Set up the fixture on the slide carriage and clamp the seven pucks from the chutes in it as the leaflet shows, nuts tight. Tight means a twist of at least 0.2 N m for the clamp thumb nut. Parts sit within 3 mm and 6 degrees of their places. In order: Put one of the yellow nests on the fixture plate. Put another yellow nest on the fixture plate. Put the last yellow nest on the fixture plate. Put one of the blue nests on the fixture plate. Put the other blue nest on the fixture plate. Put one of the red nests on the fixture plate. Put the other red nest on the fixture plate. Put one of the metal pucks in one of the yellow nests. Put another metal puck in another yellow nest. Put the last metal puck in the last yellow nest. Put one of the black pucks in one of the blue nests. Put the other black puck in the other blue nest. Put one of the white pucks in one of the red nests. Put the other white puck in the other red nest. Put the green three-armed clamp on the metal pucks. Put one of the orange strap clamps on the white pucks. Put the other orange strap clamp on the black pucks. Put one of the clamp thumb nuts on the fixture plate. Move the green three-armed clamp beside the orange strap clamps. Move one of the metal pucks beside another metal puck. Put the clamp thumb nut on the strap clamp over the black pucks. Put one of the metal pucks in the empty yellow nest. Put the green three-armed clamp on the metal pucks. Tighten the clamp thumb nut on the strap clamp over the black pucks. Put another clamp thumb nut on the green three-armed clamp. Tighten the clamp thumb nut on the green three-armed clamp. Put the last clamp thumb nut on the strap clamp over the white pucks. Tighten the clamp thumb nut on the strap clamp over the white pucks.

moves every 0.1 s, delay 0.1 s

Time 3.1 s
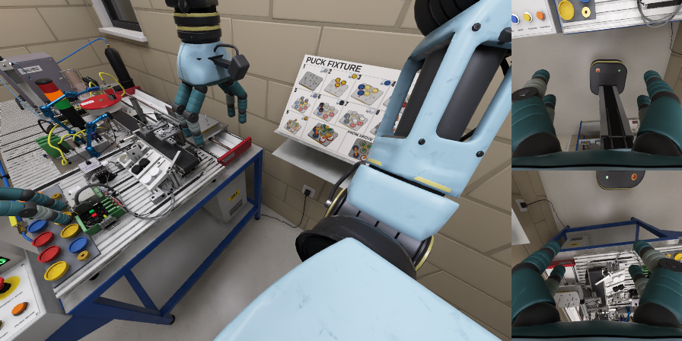C546 R480545326500600500430500428082t519452631i519550631m481550631r481450631e555495309 L400567273499600501570500572112t519566631i519434631m481434631r481566631e390536201 E454546

Rt500512500i500488500m500488500r500512500 L481499429e500496429
Rt500512500i500489500m500489500r500511500 L481500430e504505432
Rt500512500i500489500m500489500r500511500 L481500431
Rt500505500i500490500m500490500r500510500 L482500435
Rt500504500i500495500m500495500r500505500 L485500446
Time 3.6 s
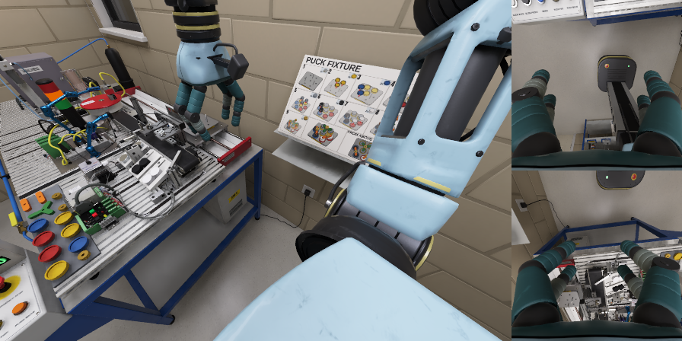C546 R480544327500600500430500428049t519469631i519534631m481534631r481466631e555495309 L392567244500600501570499572112t519566631i519434631m481434631r481566631e392538172 E454546

Rt500501500i500499500m500499500r500501500 L489499459
Rt500508498i500491498m500491498r500509498 L494499476
Rt500501500i500498500m500498500r500502500
Rt500506499i500489498m500489498r500511498
Rt500497500i500502500m500502500r500498500
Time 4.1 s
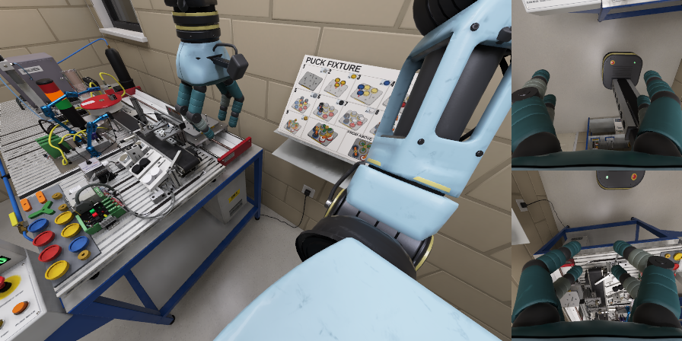C546 R480544327500600500430500428038t519473631i519527631m481527631r481473631e555495309 L389567234500600500569500572112t519566631i519434631m481434631r481566631e394541164 E454546

Rt500497500 L501500499
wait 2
L501499499
R502499499 L502499499
hold
L502499499
R502500499
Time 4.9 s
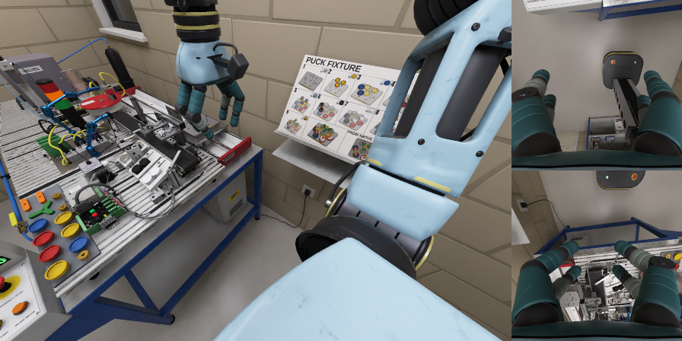C546 R480544326500600500430500428043t519470631i519530631m481530631r481470631e555495309 L389567233500600500570500572112t519566631i519434631m481434631r481566631e395541163 E454546

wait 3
R502497500 L501497499
R502491500e499491500 L501491499e500490500
R501484499e499483500 L501483500e500483500
R501480499e499479501 L502480500e500479500
R501484499e499483501 L502484499e500483500
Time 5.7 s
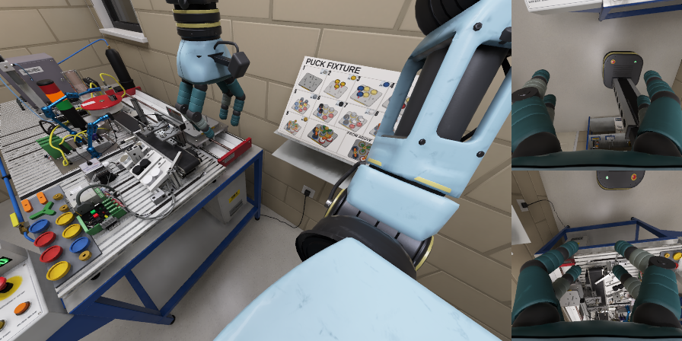C546 R480544326500600500430500428043t519470631i519530631m481530631r481470631e555494309 L389566233500600500569500572112t519566631i519434631m481434631r481566631e395540163 E454546

hold
hold
hold
L501499500
hold
hold
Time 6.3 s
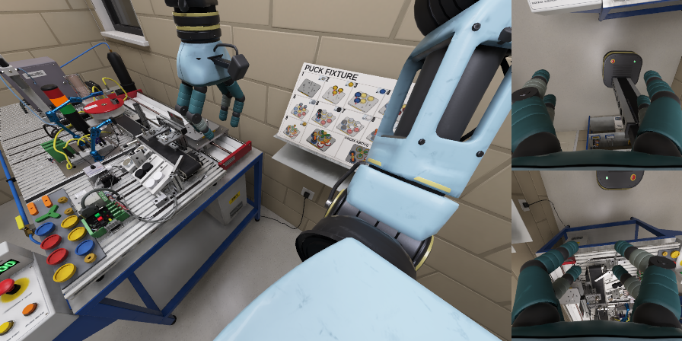C546 R480544326500600500430500428043t519470631i519530631m481530631r481470631e555495309 L389567233500600500570500572112t519566631i519434631m481434631r481566631e395541163 E454546

B501499502
B503497508
B506493518
B510488528
B513484537
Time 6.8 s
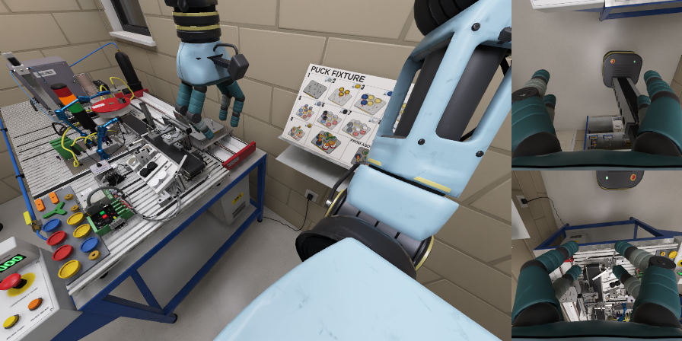C546 R480544327500600500430500428043t519470631i519530631m481530631r481470631e555495310 L389567234500600500569500572112t519566631i519434631m481434631r481566631e395541164 E454546

B516482545
B520479554
B523476561
B524473567
B526471572
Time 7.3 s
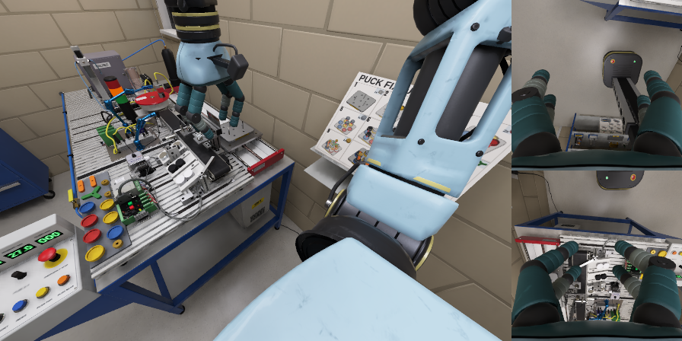C546 R480544327500600500430500428043t519470631i519530631m481530631r481470631e555495309 L389567234500600500569500572112t519566631i519434631m481434631r481566631e395541164 E454546

B528470576
B529469578
B530469579
B530469580
B529470578
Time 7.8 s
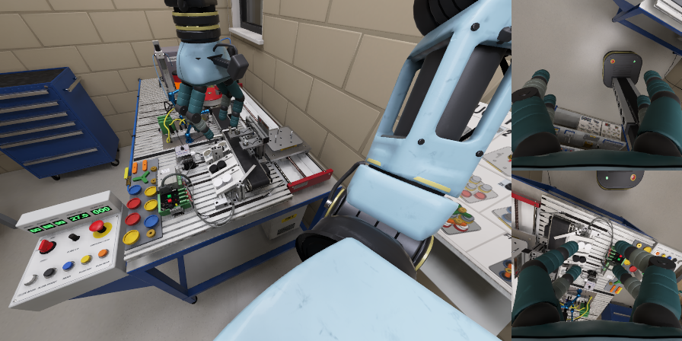C546 R480544327500600500430500428043t519470631i519530631m481530631r481470631e554495309 L389567233500600500569500572112t519566631i519434631m481434631r481566631e394541163 E454546

B528470576
B526472572
B524474567
B522476560
B520478554
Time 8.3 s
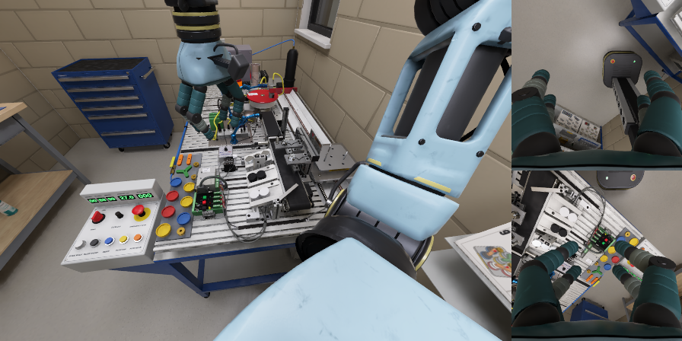C546 R480544326500600500430500428043t519470631i519530631m481530631r481470631e555495309 L389566233500600500570500572112t519566631i519434631m481434631r481566631e395541163 E454546

B517481546
B513485537
B509489528
B506493518
B503496508
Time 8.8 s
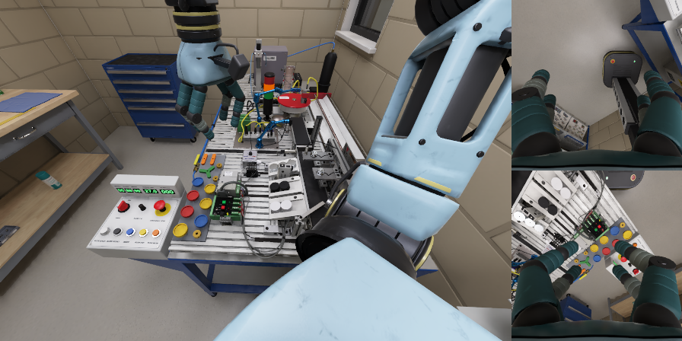C546 R481544326500600500430500428043t519470631i519530631m481530631r481470631e555495308 L389566233500600500570500572112t519566631i519434631m481434631r481566631e395541162 E454546

hold
hold
hold
R502499501
R504497504500502502500
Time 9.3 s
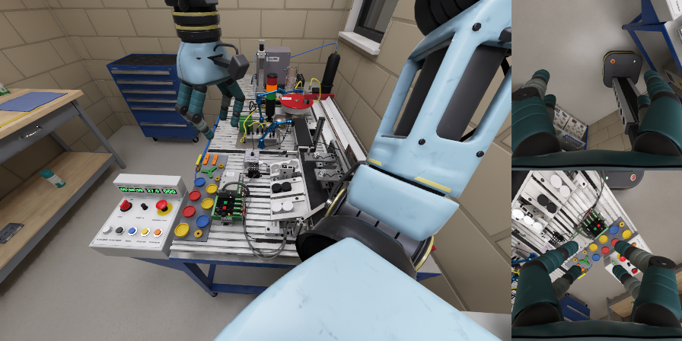C546 R480544326500600500430500428043t519470631i519530631m481530631r481470631e555495309 L389567233500600500569500572112t519566631i519434631m481434631r481566631e395541163 E454546

R509492509501504505500
R515488515501507509500
R522484522501509512500
R527481527501511515500e537516498
R532481530500513518500e542521498
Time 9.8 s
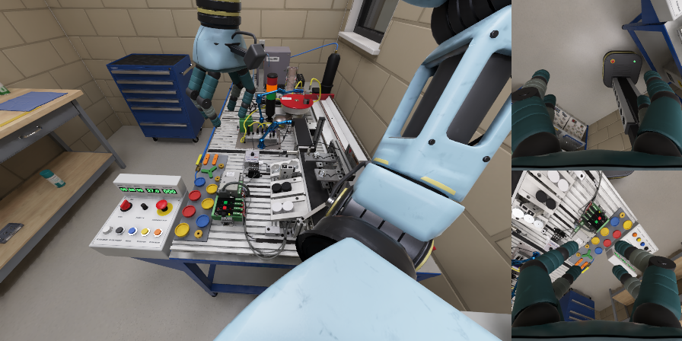C546 R486539333487599501424491436043t519470631i519530631m481530631r481470631e565499309 L389567233500600500569500572112t519566631i519434631m481434631r481566631e395541163 E454546

R535482532499514520500e546529499
R537485533498514523500e547538502
R536489533496513525500
R531495530495510526500
R522500527494507527500e532561517
